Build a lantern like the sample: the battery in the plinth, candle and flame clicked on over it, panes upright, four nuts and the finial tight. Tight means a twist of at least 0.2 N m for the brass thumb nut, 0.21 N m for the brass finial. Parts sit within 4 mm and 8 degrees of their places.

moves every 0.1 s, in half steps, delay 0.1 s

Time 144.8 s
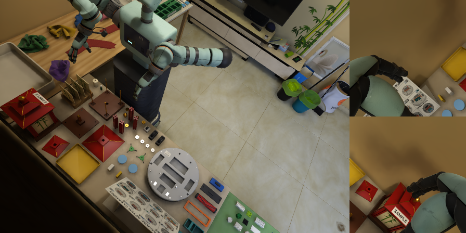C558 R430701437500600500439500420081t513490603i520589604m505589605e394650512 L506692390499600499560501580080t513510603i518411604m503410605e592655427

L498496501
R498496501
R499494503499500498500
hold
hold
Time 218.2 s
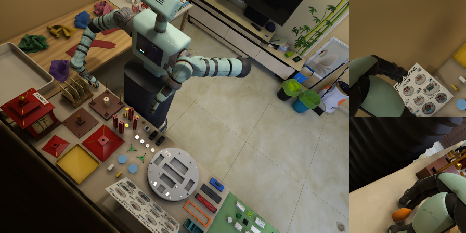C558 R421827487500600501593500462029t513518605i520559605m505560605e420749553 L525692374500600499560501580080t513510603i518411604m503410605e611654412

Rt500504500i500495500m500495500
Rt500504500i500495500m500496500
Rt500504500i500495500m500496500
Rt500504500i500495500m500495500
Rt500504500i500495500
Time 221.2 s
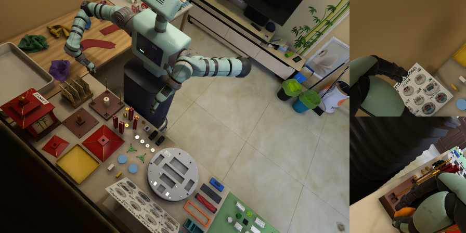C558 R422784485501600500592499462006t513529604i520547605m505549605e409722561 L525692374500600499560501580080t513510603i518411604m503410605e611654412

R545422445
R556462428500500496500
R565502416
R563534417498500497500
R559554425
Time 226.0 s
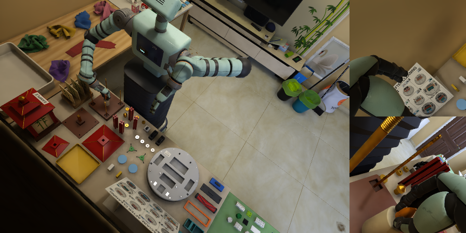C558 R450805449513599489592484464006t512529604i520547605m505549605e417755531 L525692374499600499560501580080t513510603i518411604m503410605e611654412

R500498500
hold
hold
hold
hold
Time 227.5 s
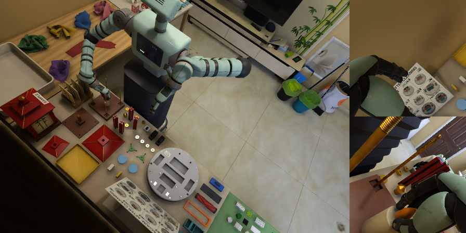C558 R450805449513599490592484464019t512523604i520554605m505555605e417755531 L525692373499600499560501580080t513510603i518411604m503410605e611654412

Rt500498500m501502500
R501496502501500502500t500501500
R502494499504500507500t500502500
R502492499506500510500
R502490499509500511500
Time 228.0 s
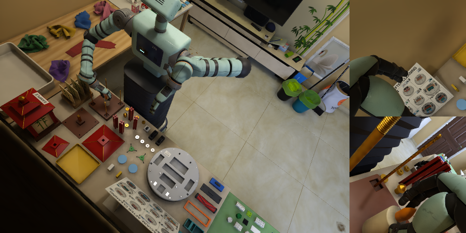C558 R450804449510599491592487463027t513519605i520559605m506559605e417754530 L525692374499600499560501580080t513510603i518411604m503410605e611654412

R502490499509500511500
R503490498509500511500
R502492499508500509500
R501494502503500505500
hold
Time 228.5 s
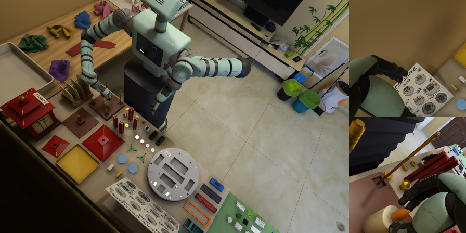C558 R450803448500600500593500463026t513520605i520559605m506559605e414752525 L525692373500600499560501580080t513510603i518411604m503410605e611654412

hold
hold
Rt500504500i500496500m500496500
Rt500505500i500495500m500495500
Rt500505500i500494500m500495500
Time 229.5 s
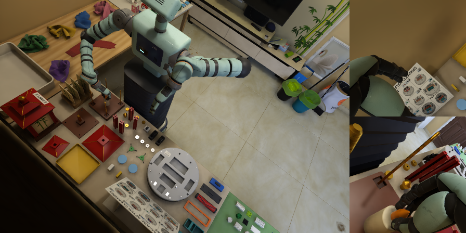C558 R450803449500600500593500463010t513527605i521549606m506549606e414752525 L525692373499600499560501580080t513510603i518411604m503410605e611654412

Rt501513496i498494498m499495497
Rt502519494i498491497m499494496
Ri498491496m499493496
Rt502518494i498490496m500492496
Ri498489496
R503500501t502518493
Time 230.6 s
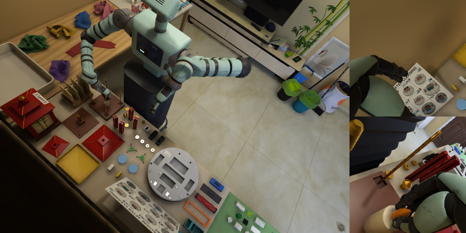C558 R450803448500600499593500463007t512529604i520549606m505548605e414752525 L525692374499600499560501580080t513510603i518411604m503410605e611654412

R501506502
hold
hold
R501498502
hold
hold
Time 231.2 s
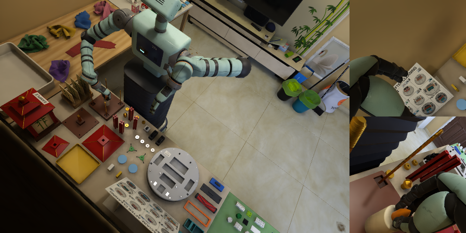C558 R450804448500600500593500463007t512529604i520549606m505548605e414752525 L525692374499600499560501580080t513510603i518411604m503410605e611654412

hold
R501498502
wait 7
Rt502518493m500492496
Rt501509497i499495498m500496498
Rt500499500i500501500m499500500
Rm500501500
Rt500499500i500502500m500502500
Rt500499500i500502500m500502500
Rt500497500i500503500m500503500
R501496502t500491500i499509500m500509500
Rt500487500i499513500m500514500
Rt501487500i500514500m500514500
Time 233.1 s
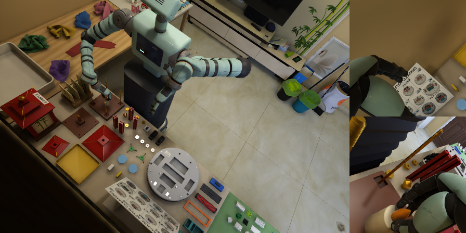C558 R450804448500600500593500463018t512523605i520554606m505553605e414752525 L525692373499600499560501580080t513510603i518411604m503410605e611654412

Ri500509499
Ri500504499
Rt500499500
hold
hold
R501482502
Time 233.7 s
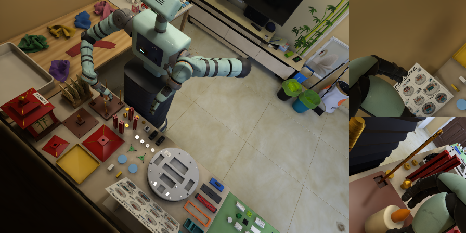C558 R450804448500600500593500463044t513511605i520568605m505567605e414752525 L525692373499600499560501580080t513510603i518411604m503410605e611654412

R501456502
R506430491500490500500
R513412475500476500500
R525408453502460499500
R536410434502448499500
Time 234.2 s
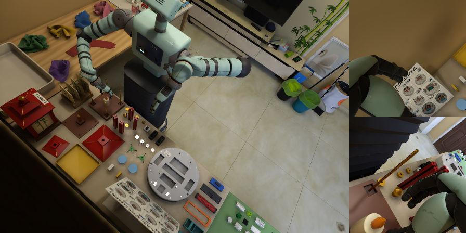C558 R452787444500600499597500475044t513511605i520568605m505567605e407743513 L525692374500600499560501580080t513510603i518411604m503410605e611654412

R544422417500442500500
R551442406500440500500m501500500e537460343
R553470402500440500500
R553498404500442500500
R544524424498452501500
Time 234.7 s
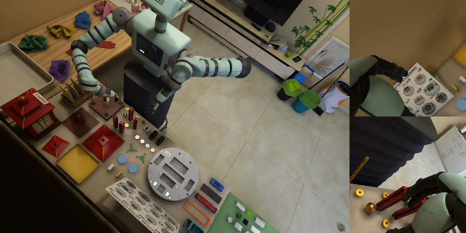C558 R465773419500600501595499531044t513511605i520568605m506567605e420732472 L525692373500600499560501580080t513510603i518411604m503410605e611654412

R530544450498466501500
R514550474498476501500
R505548492497482502500
R501532502497490499500
R499512503
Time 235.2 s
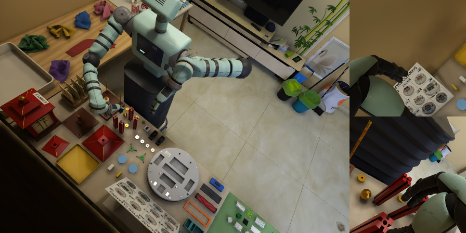C558 R471785409500600501583499556044t513511605i520568605m506567605e434734461 L525692373499600499560501580080t513510603i518411604m503410605e611654412

hold
R499498503
hold
hold
hold
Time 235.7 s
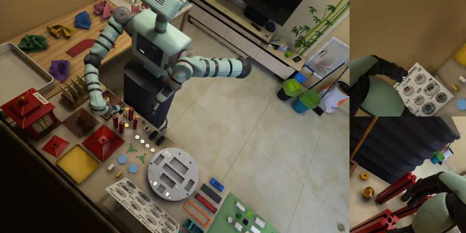C558 R471786409500600501582499557044t513511605i520568605m506567605e434734461 L525692373499600499560501580080t513510603i518411604m503410605e611654412

R498498504
hold
hold
R499500503
R498514504498500501500
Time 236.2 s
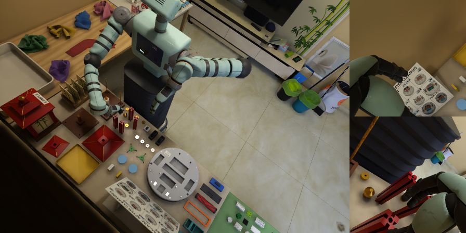C558 R471786409500600501583499556044t513511605i520568605m506567605e434734462 L525692373499600499560501580080t513510603i518411604m503410605e611654412

R496530505
R498532504
R499528503
R499524503
R499520503498500501500
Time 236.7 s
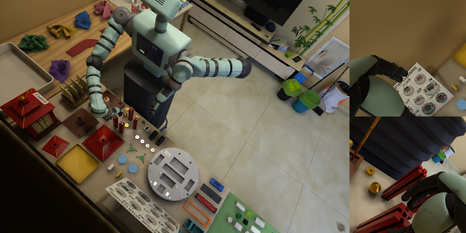C558 R470795409500600500583500557044t513511605i520568605m506567605e437738462 L525692373499600499560501580080t513510603i518411604m503410605e611654412

R499510503
hold
hold
Rt501507500i498494500m498494500
Rt501511500i499496501m497496501
Rt501511500i499496501m498495501
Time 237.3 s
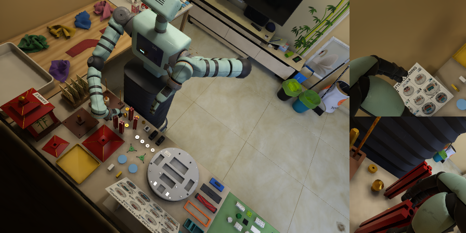C558 R470797409500600500583500556035t514516605i519564605m504564606e438739462 L525692373499600499560501580080t513510603i518411604m503410605e611654412

Rt501509500i500496501m499495501
Ri499494500m500494500
Ri499494500m500493499
Ri499493499m500493498
Rt500502499i500493499m500492498
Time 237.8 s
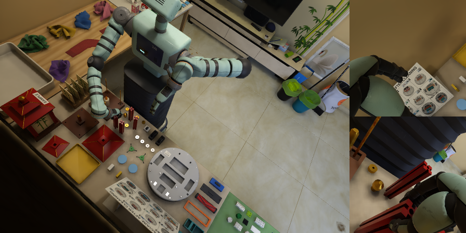C558 R470797409500600500583500556021t515523605i518558606m503557606e438738462 L525692373499600499560501580080t513510603i518411604m503410605e611654412

Rt499501499i500492498m501492497
Rt498502499i500491498m501492497
Rt498505499i500492498m501493497
Rt499510498i500493498m500496498
R500492504t499514498i500495499m500499500
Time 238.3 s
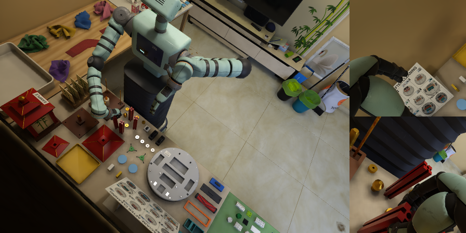C558 R470797409500600500583500556019t513519605i518551605m504551604e438739462 L525692373499600499560501580080t513510603i518411604m503410605e611654412

R499470503500502500500
R499442503500508500500
R499418503500520500500
R499404503500534500500
R500392504502548499500
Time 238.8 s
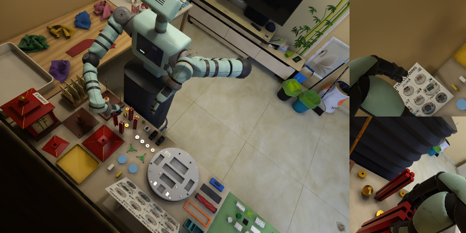C558 R470780409499600499590501543019t512521606i518553606m504553605e429733465 L525692373499600499560501580080t513510603i518411604m503410605e611654412

R499386506501558497500
R495388508501560497500
R492394510502560499500
R486398516502560499500t500505498i499500499m499500499
R478404526501560497500t500508497i499502499
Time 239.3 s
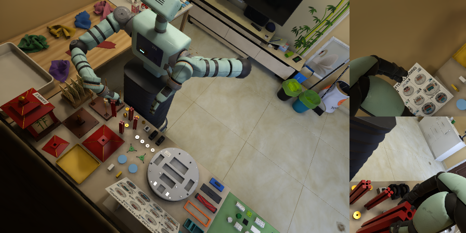C558 R469750411499600500599501488019t512522605i518554606m504554605e413720473 L525692373499600499560501580080t513510603i518411604m503410605e611654412

R461426544501556497500i498503499m499500499e445468566
R445454559501552497500t501511496i499500499
R445484559499542498500t501512496i500495499m501496499
R454510551500530500500t501512498i501495500m501494500
R469524534502522499500
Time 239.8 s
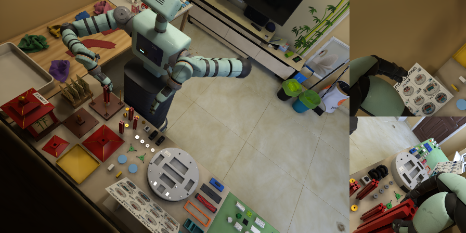C558 R456741424500600499584500446019t512526604i517558606m503557606e399716494 L525692374499600499560501580080t513510603i518411604m503410605e611654412

R483528518502516499500
R494518509
hold
hold
R499498503
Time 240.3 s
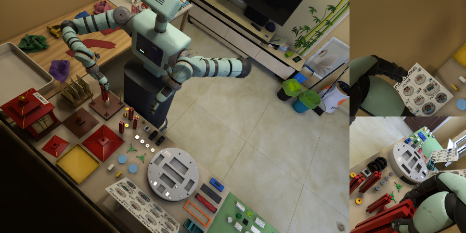C558 R454745426500600500580500440019t513526605i518558606m503557607e399718499 L525692373499600499560501580080t513510603i518411604m503410605e611654412

hold
R498498504497496499500
R498500504492492498500
R498500504492488498500
R498500504492488498500
R498504504
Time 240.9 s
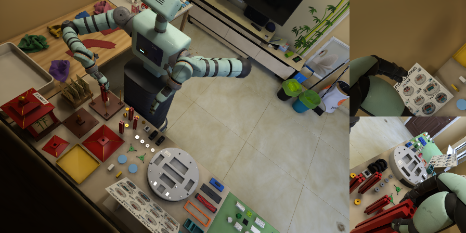C558 R453746426501600495584496446019t513526605i518558606m503557607e399721501 L525692373499600499560501580080t513510603i518411604m503410605e611654412

R499508503
hold
hold
hold
hold
hold
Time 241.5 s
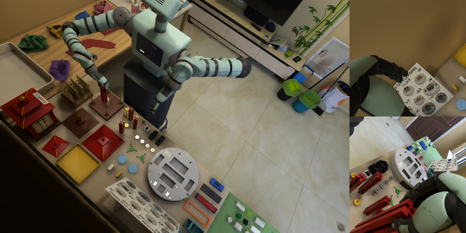C558 R453747426502600494585495447019t513526605i518558606m503557607e399722502 L525692373499600499560501580080t513510603i518411604m503410605e611654412

R502498503
hold
R501496502
R501496502
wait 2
R501498502
R502498499
R502502499
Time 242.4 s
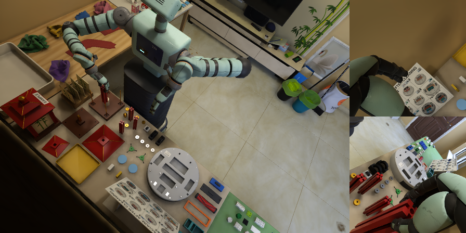C558 R453747426502600494585495447019t513526605i518558606m503557607e399722502 L525692373499600499560501580080t513510603i518411604m503410605e611654412

R501506502
R499508503
R499508503
R502508503
R502508503
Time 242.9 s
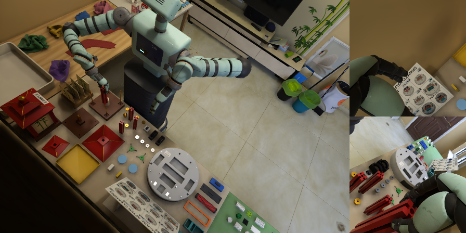C558 R453750426502600494585495447019t513526605i518558606m503557607e400724502 L525692373499600499560501580080t513510603i518411604m503410605e611654412

hold
hold
hold
R499518503
R499542503
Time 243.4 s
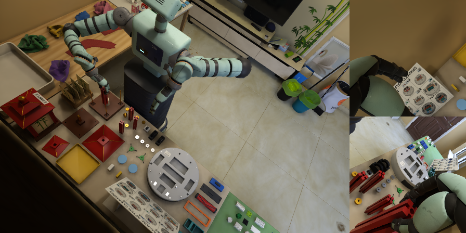C558 R453753426502600494585495447019t513526605i518558606m503557607e400725502 L525692373499600499560501580080t513510603i518411604m503410605e611654412

R499558503497500499500
R499570503497498499500e520554516
R498576504e524556515
R498578504
R500570504
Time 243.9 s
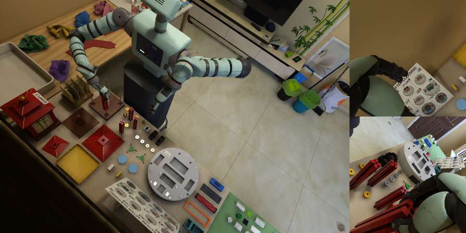C558 R453773426503600493585494448019t513526605i518558606m503557607e405739506 L525692373499600499560501580080t513510603i518411604m503410605e611654412

R502564503
R501552502
R501540502
R499530503
R499524503
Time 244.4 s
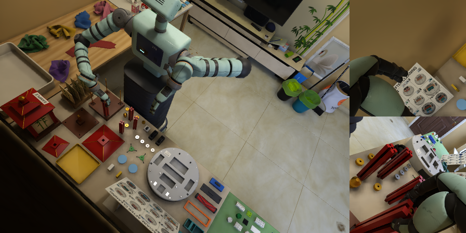C558 R453787426502600493585494448019t513526605i518558606m503557607e410746508 L525692373499600499560501580080t513510603i518411604m503410605e611654412

R501518502
R501514502
hold
hold
hold
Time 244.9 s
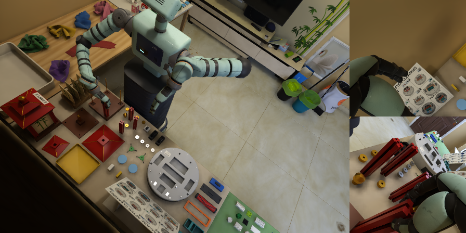C558 R453791426502600493585494448019t513526605i518558606m503557607e411747509 L525692373499600499560501580080t513510603i518411604m503410605e611654412

R499498503t499500500i500497500m500497499
Rt500501500i500499500m500499500
Rt500499500i500501500m500501500
Rt500499500i500502500m500502500
Rt500498500i500503500m500503500
Rt500498500i499503500m500503500
Rt500492500i500507499m500507499
Rt500487499i501510499m501510498
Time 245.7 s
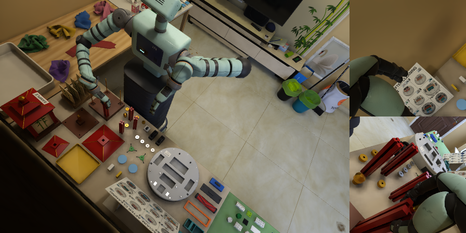C558 R453791426502600493585494448026t513523605i517562606m503561607e411747509 L525692373499600499560501580080t513510603i518411604m503410605e611654412

Rt500488499i502508499m502509498
Ri502503500m502505499
hold
Ri501499500
R501482502
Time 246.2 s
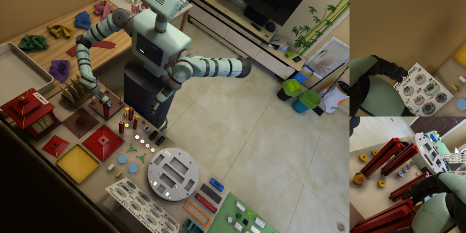C558 R453791426502600493585494448048t513510604i520570606m505570605e411747509 L525692373499600499560501580080t513510603i518411604m503410605e611654412

R501458502
R498436511500502500500
R494422528502506499500
R485422555504510500500
R477436583506512501500e468454573
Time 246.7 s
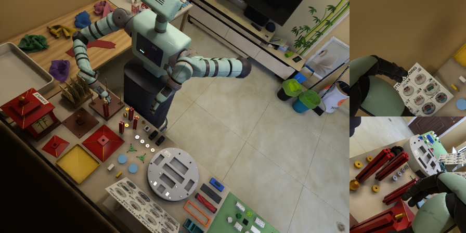C558 R452776430502600494584495445048t513509604i520569606m505570605e404738513 L525692373499600499560501580080t513510603i518411604m503410605e611654412

R473452603506514501500
R470466609507516500500
R471476604507514500500
R475484592506510498500
R484490565504506500500
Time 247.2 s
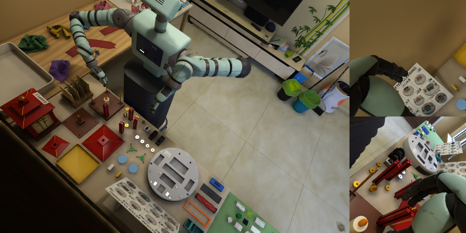C558 R444766457500600498575499434048t513509604i520569606m505570605e400722542 L525692374499600499560501580080t513510603i518411604m503410605e611654412

R494494528
hold
hold
R501498502502500499500
R502498503
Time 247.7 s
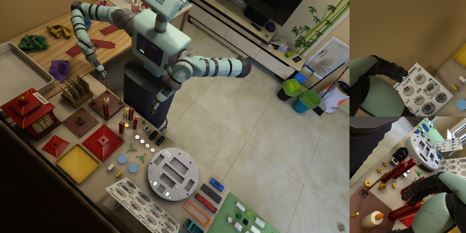C558 R442765463500600499574500433048t513509604i520569606m505570605e401719546 L525692373500600499560501580080t513510603i518411604m503410605e611654412

B500503500
B500512500
B500524500
B499535500
B499545500
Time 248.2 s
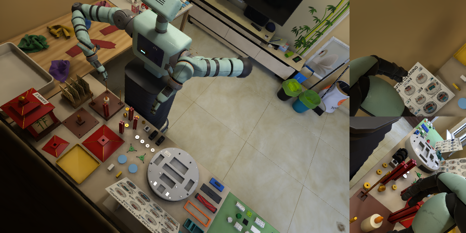C558 R447766460501600499574499433048t513509604i520569606m505570605e409720540 L529691371500600498560501580080t513510603i518411604m503410605e620655406

B499554500
B499560500
B499562500
B499561500
B499558500
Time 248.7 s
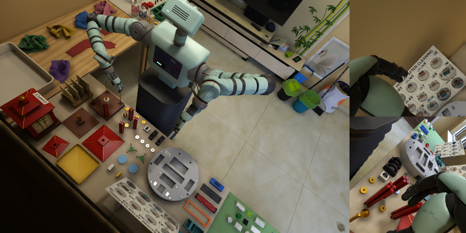C558 R474765440500600500574500433048t513509604i520569606m505570605e435719521 L557692350499600499560501580080t513510603i518411604m503410605e645654387

B499552500
B499545500
B499535500
B499523500
B500511500
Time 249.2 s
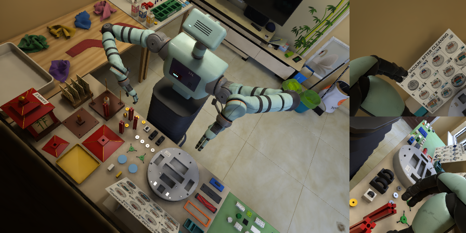C558 R495765425500600500574500433048t513509604i520569606m505570605e453719508 L578692335499600499560501580080t513510603i518411604m503410605e663653374

hold
hold
hold
hold
hold
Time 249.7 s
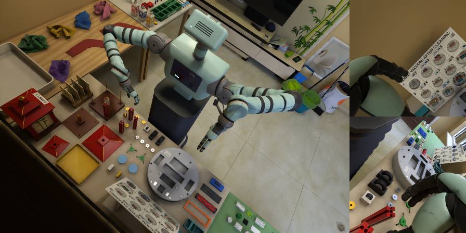C558 R494765425500600500574499433048t513509604i520569606m505570605e453719507 L576692336500600499560501580080t513510603i518411604m503410605e664654373

hold
hold
hold
hold
R498526504t500502501m500499500
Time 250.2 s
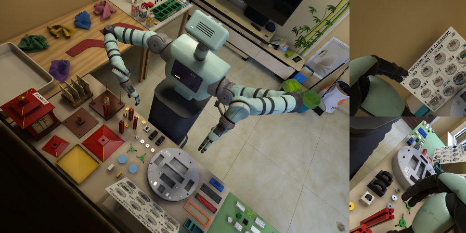C558 R495765425500600500574500433048t513509604i520569606m505570605e453719507 L578692335499600499560501580080t513510603i518411604m503410605e664654373

R499554503t500507500i500498500m500497499
R500564504t500501500m500498500
R499564506t500505500i500497500m500497500
R499554506t500498500i500499500m500499500
R500542504t500498500
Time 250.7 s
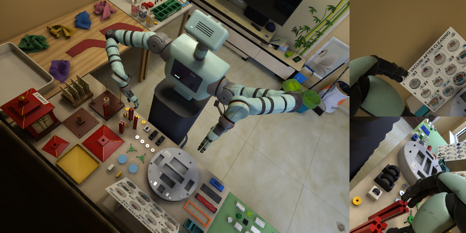C558 R494781426501600500574500433041t513514605i520567606m505567605e457729509 L578692335499600499560501580080t513510603i518411604m503410605e664654373

R499520503i500501500m500501500
R501504502
hold
hold
hold
